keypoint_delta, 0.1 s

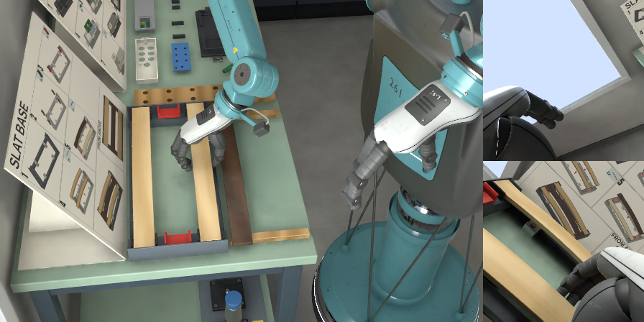R -64 919 875, 0 100 0, -99 0 -14, 38, tips 16 20 124, 21 73 125, 4 73 126. L 192 564 515, 0 100 0, 89 0 46, 96, tips 15 12 123, 21 -106 124, 4 -106 125. Base. Camera 961, 1 72 69, 100 -2 0

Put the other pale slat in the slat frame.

R497505499521500503477500496t500485499i500513500m500513500 L500500500 B500500500
